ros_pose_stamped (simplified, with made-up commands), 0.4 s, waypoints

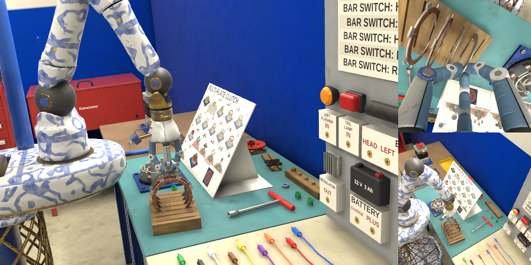R 327 -132 914, 0 1 -100, 12 99 1, 5, tips 0 -11 145, 8 5 145, -9 5 144. Base. Camera 115 -1289 1355, 25 93 -28, 95 -28 -9
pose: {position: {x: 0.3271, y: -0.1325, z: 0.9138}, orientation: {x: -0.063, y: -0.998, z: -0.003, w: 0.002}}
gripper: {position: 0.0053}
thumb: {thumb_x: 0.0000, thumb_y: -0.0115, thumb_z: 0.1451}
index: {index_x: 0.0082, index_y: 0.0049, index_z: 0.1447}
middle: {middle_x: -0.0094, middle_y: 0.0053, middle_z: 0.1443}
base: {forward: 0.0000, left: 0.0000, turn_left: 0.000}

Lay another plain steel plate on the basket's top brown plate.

pose: {position: {x: 0.3266, y: -0.1328, z: 0.9134}, orientation: {x: -0.063, y: -0.998, z: -0.003, w: 0.002}}
gripper: {position: 0.0083}
thumb: {thumb_x: 0.0000, thumb_y: 0.0089, thumb_z: 0.1324}
index: {index_x: -0.0166, index_y: -0.0097, index_z: 0.1242}
middle: {middle_x: 0.0153, middle_y: -0.0089, middle_z: 0.1250}
base: {forward: 0.0000, left: -0.0001, turn_left: 0.000}
